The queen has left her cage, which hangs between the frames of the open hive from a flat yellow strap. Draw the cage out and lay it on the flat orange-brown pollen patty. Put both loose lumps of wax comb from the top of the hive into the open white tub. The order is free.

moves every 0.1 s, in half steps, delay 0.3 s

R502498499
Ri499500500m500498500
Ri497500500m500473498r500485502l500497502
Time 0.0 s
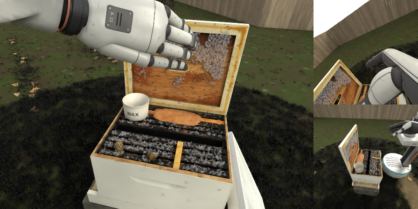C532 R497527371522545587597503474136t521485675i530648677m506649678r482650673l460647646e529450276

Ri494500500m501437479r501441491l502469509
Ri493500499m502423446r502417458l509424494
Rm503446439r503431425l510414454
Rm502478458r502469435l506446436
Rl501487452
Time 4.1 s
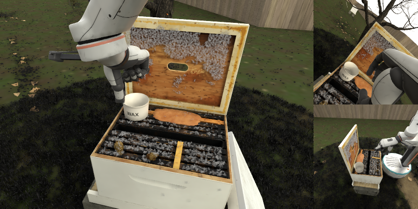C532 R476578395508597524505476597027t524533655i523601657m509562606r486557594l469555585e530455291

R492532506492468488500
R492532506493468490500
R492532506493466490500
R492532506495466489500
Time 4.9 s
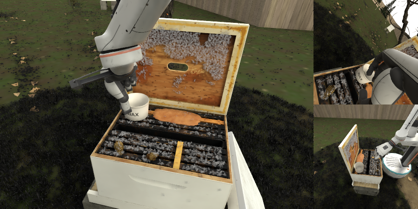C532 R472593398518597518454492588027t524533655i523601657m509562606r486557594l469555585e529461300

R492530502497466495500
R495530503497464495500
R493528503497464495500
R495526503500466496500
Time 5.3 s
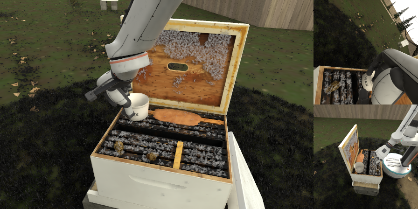C532 R471601399519596520432498573027t524533655i523601657m509562606r486557594l469555585e529465306

R494528501500466496500
R495528503501464497500
R496528502502464499500
R495526503503464501500
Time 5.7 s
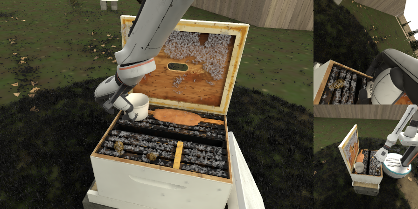C532 R469608399518595524415503552027t524533655i523601657m509562606r486557594l469555585e529470311

R496528500503464501500
R498526501503464501500
R499526498503466501500
R499526498505466502500
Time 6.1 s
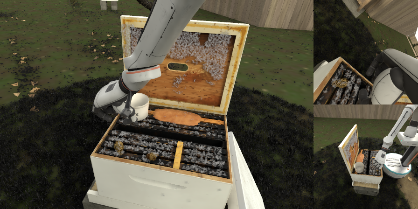C532 R468615400513595530404505527027t524533655i523601657m509562606r486557594l469555585e529475316

R496528497506464504500
R497528499506464504500
R499526498507466505500
R499524498507468505500
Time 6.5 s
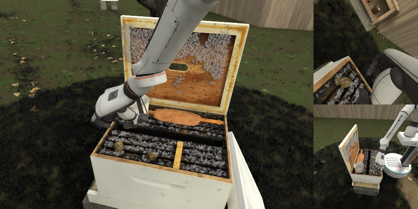C532 R466621400504593535400504500027t524533655i523601657m509562606r486557594l469555585e530481321

R501520497507474505500
R501514497504480505500
R501508497502486504500
R502504499502492504500
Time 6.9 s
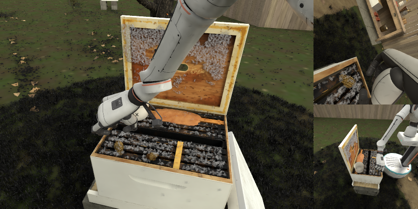C532 R465627401491591540403502475027t524533655i523601657m509562606r486557594l469555585e531488326

R502502499501496502500
hold
hold
hold
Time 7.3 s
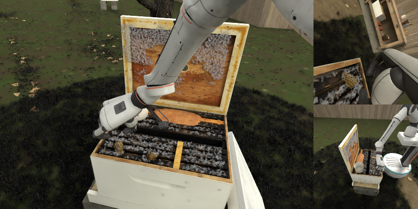C532 R465629400485590541406500466027t524533655i523601657m509562606r486557594l469555585e532490328

hold
hold
R501496497
R501494497
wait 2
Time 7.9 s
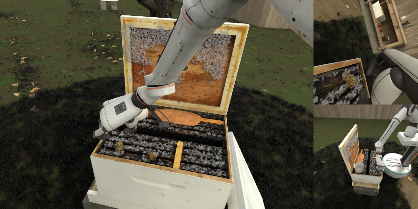C532 R465629400485590540406500465027t524533655i523601657m509562606r486557594l469555585e532490328

R501498497
R501500497
R500506496
R500508496
R500508496
R501508497
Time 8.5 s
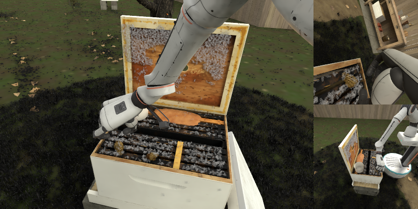C532 R465629400485590540406500465027t524533655i523601657m509562606r486557594l469555585e532490328

R501510497503498501500
R499508498
R499508498500500500500
R501508497
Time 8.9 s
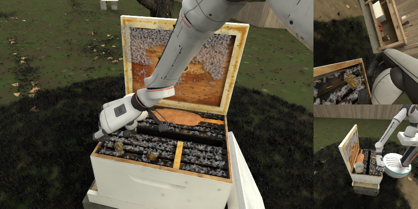C532 R465632400485590541406500465027t524533655i523601657m509562606r486557594l469555585e532492329

R501510497
R501508497
R501508497
R501508497
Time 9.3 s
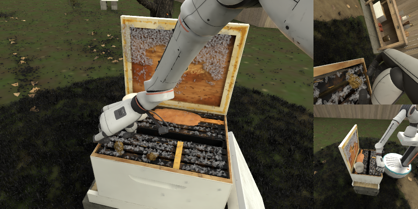C532 R464634400485590541406500465027t524533655i523601657m509562606r486557594l469555585e531494329

R502510499
R502508499
R501508497
R501508497
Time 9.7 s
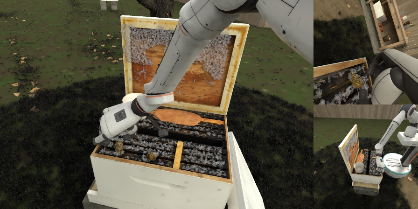C532 R464637399485590541406500465027t524533655i523601657m509562606r486557594l469555585e531496330

R502510499
R500508500
R499508498
R501508497
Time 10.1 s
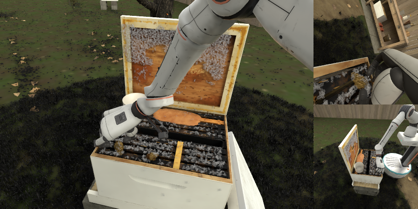C532 R464639399485590541406500465027t524533655i523601657m509562606r486557594l469555585e530498331

R503510496
R502508499
R502508499
R501496497
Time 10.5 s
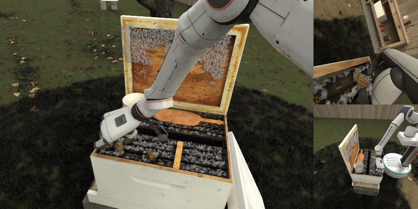C532 R464642399485590541406500465027t524533655i523601657m509562606r486557594l469555585e530499331

Rt500499501
hold
hold
hold
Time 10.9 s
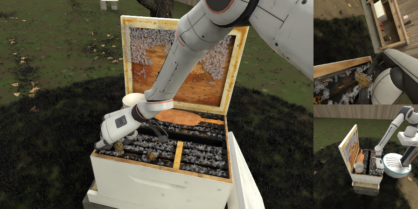C532 R464642399485590541406500465027t523533654i523601656m509562606r486557594l469555585e530499331

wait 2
R504496498
R505498497
R504502498
R502508499
R501498497
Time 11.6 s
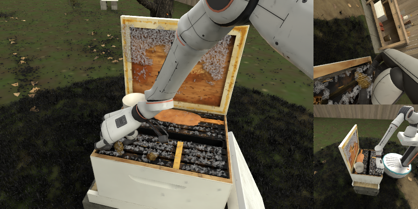C532 R465642399485590541406500465027t523533655i523601656m509562606r486557594l469555585e530499331

R501496497
hold
hold
hold
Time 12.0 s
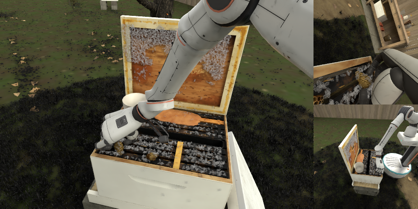C532 R465642399485590541406500465027t523533654i523601656m509562606r486557594l469555585e530499331

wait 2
Rt501505500i500497500
Rt501507500i500495500
Ri501495500
Ri501495500
Rt500502500i500495500
Ri500495500
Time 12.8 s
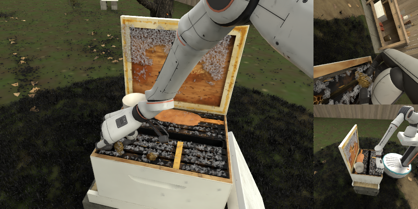C532 R465642399485590541406500465019t524538654i524597656m509562606r486557594l469555585e530499331

Rt500502500i500495500
Rt501502500i501495500
Rt500500499i500498499m500500499r500500499l501500499
Rt501502499i501497498m500500496r500501496l501501496
Rm500499495r500500496
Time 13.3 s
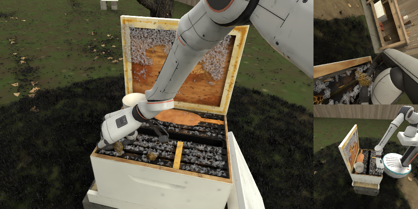C532 R465642399485590541406500465014t524540655i525591657m509562606r486557594l469555585e530499331

R502492499i500498499m500500495r500500496l501501496
R501486497t500504499i500496499m500500495r500500496l501501497
R501478497t500504499m500500496r500500496l500501497
R501472497m500500496r500501496l500500497
R502464499m500500496r500501496l500501497
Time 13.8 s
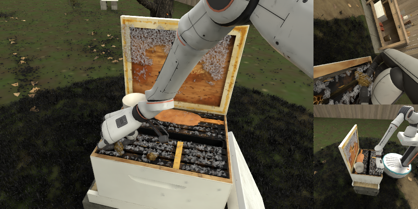C532 R465641399485590541406500465014t524540654i525590656m509562600r486557589l470557580e531498331

R502460499
R501460497m500501497r499501497l500501497
R499466498
R501480497m500501498r499502498
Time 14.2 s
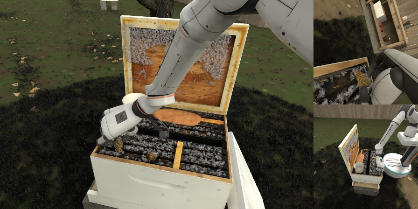C532 R465635399485590541406500465014t524540654i525590656m509562594r486558584l470558576e532493329

R502492499
hold
hold
R503484512501502502500
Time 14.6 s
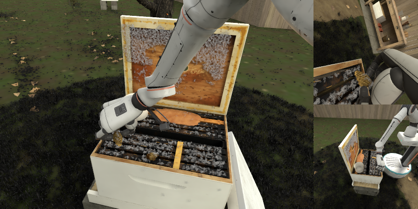C532 R465630399485590541406500465014t524540654i525590656m509563592r486559582l469559574e532490328

R508466530504502503500
R511446550506502504500t501504499
R513438563507502505500r500501499
R516436574507504505500m500501499
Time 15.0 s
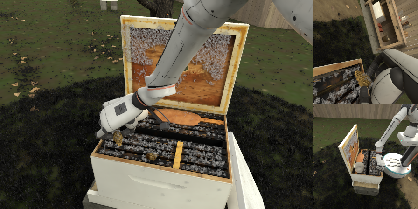C532 R465627402484590541406500466014t524540654i525590656m509563591r486560581l469559574e533489328

R519444580506504504500t500505499
R518462587508504503500i501496498m500501499r500501499l500501499
R518484593507504501500t500505498i501495498m500500499
R520500597507504501500t500505498r500501499
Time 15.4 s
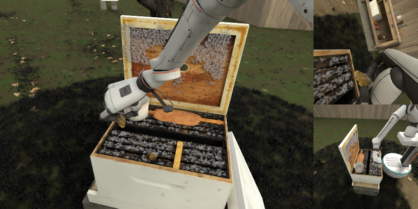C532 R468615417482587546405498467015t525541654i525590656m509563591r486560581l469559574e538488329

R521510594510504502500t500506498i501494498m500500499
R517520581510502502500
R512524567510502502500
R509528547510502502500
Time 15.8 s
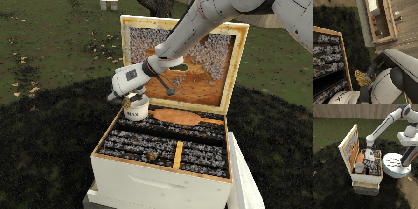C532 R472612438483585550405499470014t524541654i525590656m509564590r486561580l469560573e540503336

R505530529510502502500
R502528513
R501524502
R502512499
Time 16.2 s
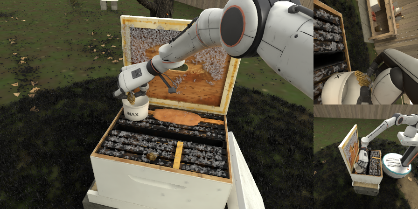C532 R475618451483582555404500471014t524541654i525590656m509564589r486561580l469560573e541518340

R501504497
hold
hold
R501496497
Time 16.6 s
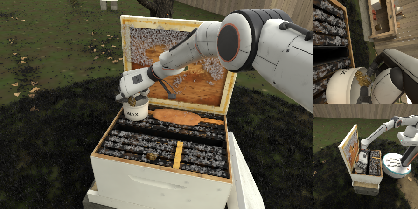C532 R475622452483581556404500471014t524541654i525590656m509564589r486561580l469560573e541521340

R501494497t501504499i501496499
Rt500501500i500498500
Rt500499500i500501500
R501496497t500499500
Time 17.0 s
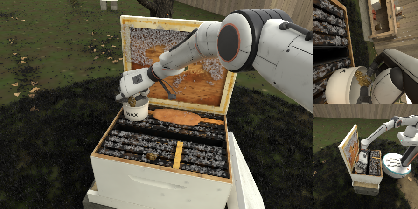C532 R475622452483581556404500471014t524541654i525590656m509564589r486561580l469560573e541521340

Rt500498499i500502499
Rt500498500i500502500
Rt499495500i499506500m500499502r500499502l500499502
Rt499497500m500499508r500498506l500500504
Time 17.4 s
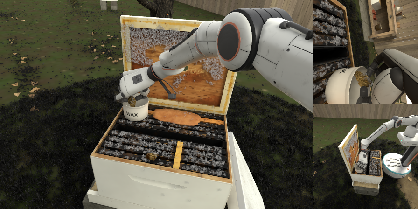C532 R474622452483581556404500471017t524540655i525591657m509564589r486561580l469560573e541520340

Rt500498500m500497511r500498505l500498505
Rm500498510r500496506l501497508
Rm500500507r500497505l502497505
Rm500501505r500498505l501498504
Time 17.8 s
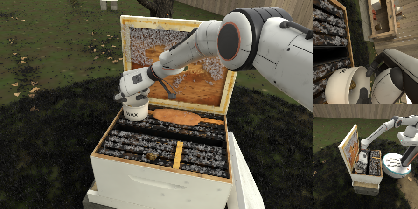C532 R474622452483581556404500471023t523536654i524597657m509563595r486559584l468559576e541520340

R501494497l501500502
R503482492r500500503l500500503
R506468484497498499500r500501502
R513468463495488494500r500501502
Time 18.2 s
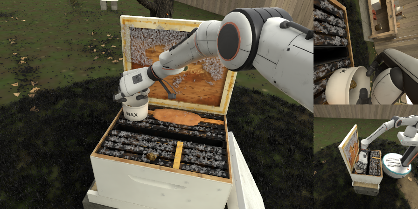C532 R474622452483581556404500471023t524535654i524597657m509562604r486556590l469555582e541520340

R521478441492476488500
R523488433491470486500l501500500
R523494433491466486500
R522498436491466486500
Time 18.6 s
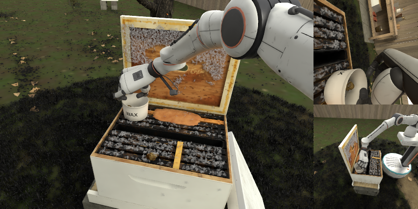C532 R476617446482582554406502465023t524535654i524597657m509562605r486557593l469556585e542510339

R521498441492466488500
R517498443494466487500
R516498446493466486500
R517496447493466486500
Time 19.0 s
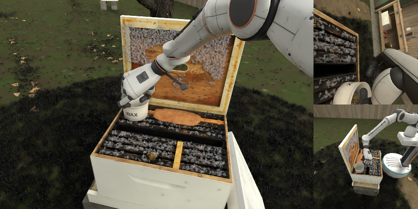C532 R481616433478587545418508443023t524535654i524597657m509562605r486557593l470556585e543505338

R518500449493466486500
R516502450493466486500
R514506451493466486500
R513512454493466486500
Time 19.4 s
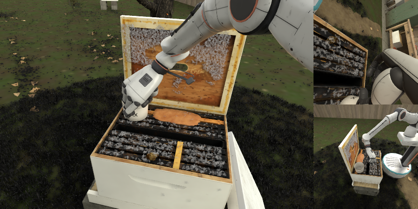C532 R484616421476590536436513424023t524535654i524597657m509562605r486557593l470556585e542503337

R514516455493466486500
R515518457492466484500
R513518458492468484500
R512522456492468484500
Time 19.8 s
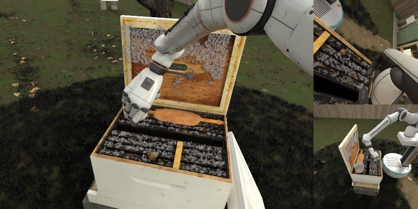C532 R488619410477594526460515410023t524535654i524597657m509562605r486557593l470556585e539505337

R513524458492466484500
R514524460490466485500
R511526459490468485500
R511528459492470484500
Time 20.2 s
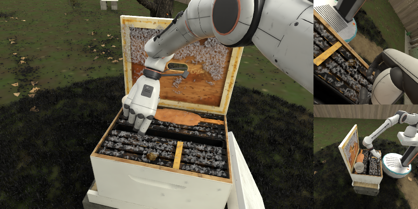C532 R491623401483597516485514402023t524535654i524597657m509562605r486557593l470556585e534510336

R511530459491470482500
R510528462490472485500
R510524466492478488500
R508514476496486491500
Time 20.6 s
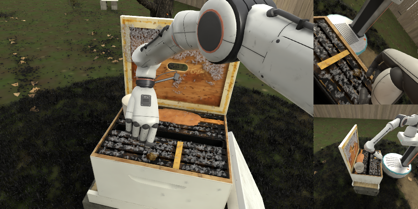C532 R494630392491599507510507401023t524535654i524597657m509562605r486557593l470556585e528518335

R506508484497492493500
R503502492498496496500
hold
hold
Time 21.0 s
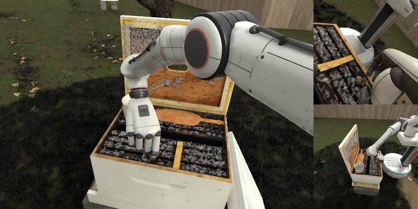C532 R496634386499600501525501403023t524535654i524597657m509562605r486557593l470556585e525522334

R501498497
R502502495
R501506493
R501508493
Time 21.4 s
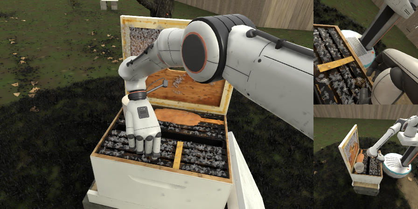C532 R496635385500600500527500404023t524535654i524597657m509562605r486557593l470556585e525522334

R502508490498500501500
R503508492
R503508496
R501510497
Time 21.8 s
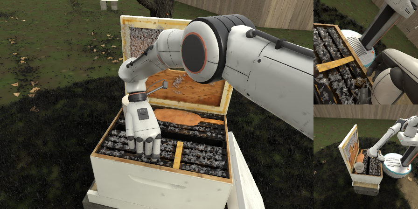C532 R496636384500600500526500404023t524535654i524597657m509562605r486557593l470556585e524523334

R501510497
R499508498
R499508498
R501508497
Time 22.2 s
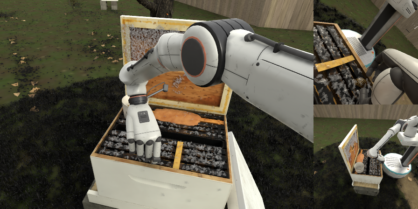C532 R497639383500600499526499404023t524535654i524597657m509562605r486557593l470556585e524525334

R501510497
R502508499
R502508499
R501496497
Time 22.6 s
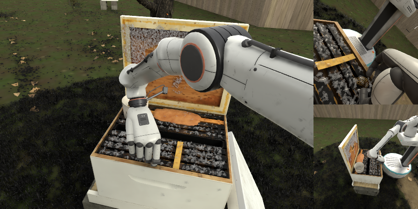C532 R497641383500600499526499404023t524535654i524597657m509562605r486557593l470556585e524527334

hold
hold
hold
R502498499
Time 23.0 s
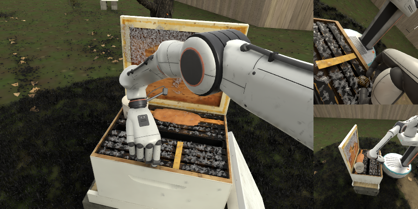C532 R497642383500600499526499404023t524535654i524597656m509562605r486557593l470556585e524527334

Ri500501500
hold
hold
Rt501506500i501495500
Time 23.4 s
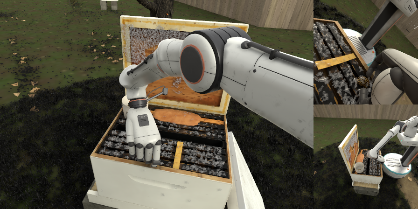C532 R497642383500600499526499404023t524535654i524597657m509562605r486557593l470556585e524527334

hold
Ri500495500
Rt500502500i500495500
Ri500495500
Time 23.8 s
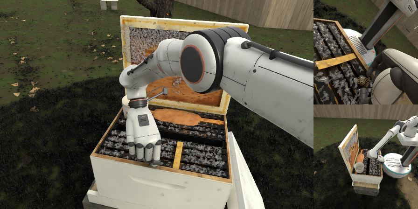C532 R497642383500600499526499404019t524538655i524595656m509562605r486557593l470556585e524527334

Rt500501500i501495500
Rt500503500i501495500
Rt500504500i501495500
Ri500495500
